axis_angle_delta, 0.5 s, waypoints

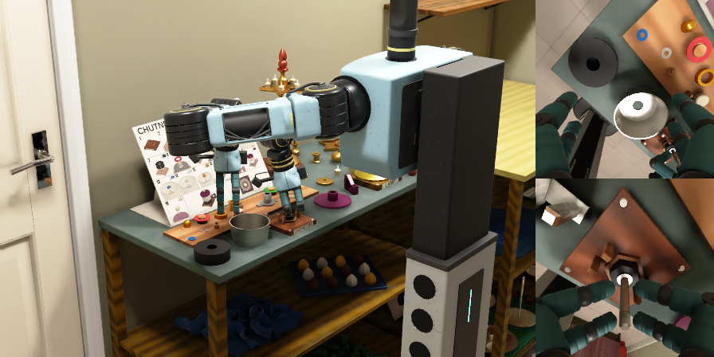R 366 -13 33, -18 -18 -97, 70 -71 0, 16, tips 19 -16 109, 19 16 109, -19 16 109, -19 -16 109. L 403 200 129, 0 0 -100, 74 -68 0, 101, tips 18 59 131, 19 -59 131, -19 -59 131, -19 59 131. Base. Camera -919 1446 887, 64 -67 -36, -73 -69 -1

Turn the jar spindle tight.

right position: -0.1 0.0 -0.5; gripper: 0.5; thumb: 0.0 0.6 0.0; index: 0.0 -0.5 0.0; middle: 0.0 -0.5 0.0; ring: 0.0 0.5 0.0
left position: -0.1 0.0 0.0; rotation: -0.42 0.91 -0.05 0.4; gripper: 10.2; thumb: 0.0 0.0 0.0; index: 0.0 0.0 0.0; middle: 0.0 0.0 0.0; ring: 0.0 0.0 0.0
base: 0.0 0.0 0.0
